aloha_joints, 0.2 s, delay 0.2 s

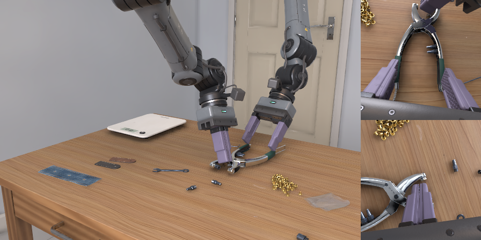R joints 17 21 -105 82 25 -78 -87, 209 -114 31, 35 -30 -89, -29 -94 21, 0. L joints 40 24 -113 69 -17 13 -160, 251 28 36, -21 -65 -73, -95 30 0, 72. Torso joints 645. Base. Camera 525 -923 366, -46 85 -27, 88 47 -1
[0.695, 0.426, -1.967, 1.204, -0.296, 0.226, -2.798, 0.77, 0.305, 0.374, -1.833, 1.432, 0.432, -1.370, -1.518, 0.00, 0.645, 0.000, 0.000, 0.000]

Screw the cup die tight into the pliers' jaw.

[0.684, 0.414, -1.976, 1.178, -0.294, 0.216, -2.805, 0.77, 0.345, 0.524, -1.973, 1.554, 0.605, -1.070, -1.431, 0.15, 0.644, 0.000, 0.000, 0.000]
